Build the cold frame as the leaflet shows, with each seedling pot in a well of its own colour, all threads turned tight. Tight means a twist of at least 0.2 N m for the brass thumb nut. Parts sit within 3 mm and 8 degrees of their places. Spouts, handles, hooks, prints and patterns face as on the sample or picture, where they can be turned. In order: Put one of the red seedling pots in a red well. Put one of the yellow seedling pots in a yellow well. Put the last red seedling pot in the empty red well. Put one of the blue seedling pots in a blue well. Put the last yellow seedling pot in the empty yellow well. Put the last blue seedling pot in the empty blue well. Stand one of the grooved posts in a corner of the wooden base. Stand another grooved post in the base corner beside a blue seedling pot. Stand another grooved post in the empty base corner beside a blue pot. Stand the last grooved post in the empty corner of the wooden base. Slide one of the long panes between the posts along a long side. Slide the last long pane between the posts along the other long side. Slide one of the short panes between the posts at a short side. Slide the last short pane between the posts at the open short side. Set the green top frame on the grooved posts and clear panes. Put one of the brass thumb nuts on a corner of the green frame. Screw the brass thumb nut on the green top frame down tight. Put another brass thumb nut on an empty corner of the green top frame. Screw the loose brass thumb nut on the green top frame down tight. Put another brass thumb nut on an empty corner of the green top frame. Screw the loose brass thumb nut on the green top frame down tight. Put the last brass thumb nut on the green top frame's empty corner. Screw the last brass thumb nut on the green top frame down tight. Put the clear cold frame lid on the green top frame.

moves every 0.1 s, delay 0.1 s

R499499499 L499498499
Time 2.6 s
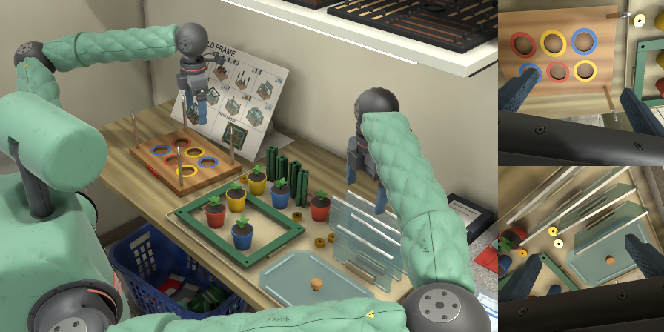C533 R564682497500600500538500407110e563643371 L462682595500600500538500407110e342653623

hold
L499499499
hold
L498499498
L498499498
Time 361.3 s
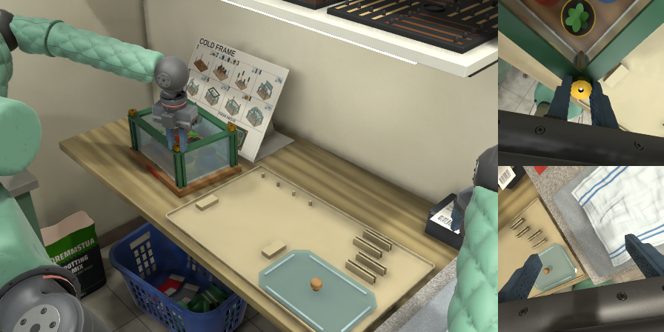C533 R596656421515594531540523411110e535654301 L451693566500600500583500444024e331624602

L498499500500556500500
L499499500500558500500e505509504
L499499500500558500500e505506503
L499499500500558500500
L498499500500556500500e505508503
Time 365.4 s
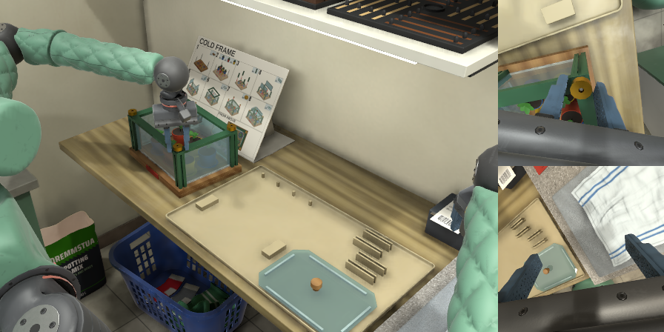C533 R596656421515594531540523411110e535655301 L451693566500600500409500460035e331633605

L499499500500446500500e505490498
L498498501500445500500
L498498500500447500500e504494499
L498499500500446500500
L499499500500447500500e505491498
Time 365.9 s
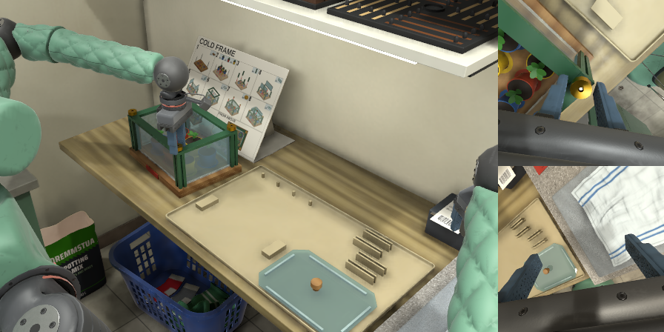C533 R596656421515594531540523411110e535654301 L451693566500600500483500402035e331629604

L499499501500447500500
L499499500500445500500e505491498
L498499500500445500500
L498499500500446500500e505491498
L499499500500446500500
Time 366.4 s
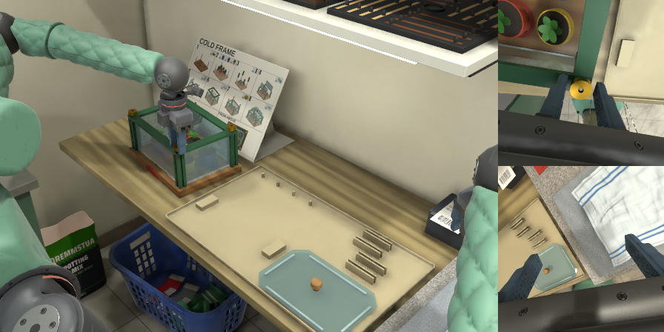C533 R596656421515594531540523411110e535655301 L451693567500600500579500439035e331624602

L499498500500447500500e505489497
L498499500500458500500
L498499500500478499500
hold
L498499500500500500500
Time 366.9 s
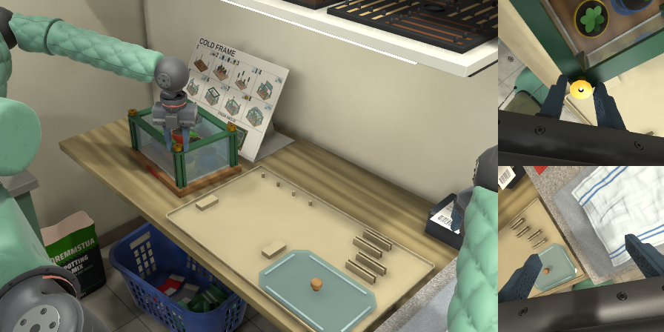C533 R596656421515594531540523411110e536655301 L451693566500600500600500492035e330622601

hold
L499499500
L499499500500500500465
hold
hold
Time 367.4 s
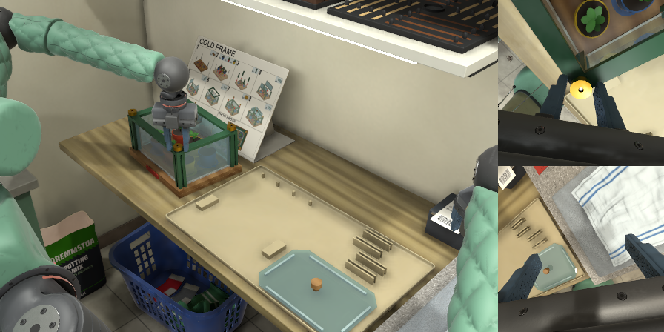C533 R596656421515594531540523411110e536655301 L451693566500600500600500492034e331621601

hold
hold
hold
L499499500500512500500
L499499500500533500500e505505503
L499499500500549499500
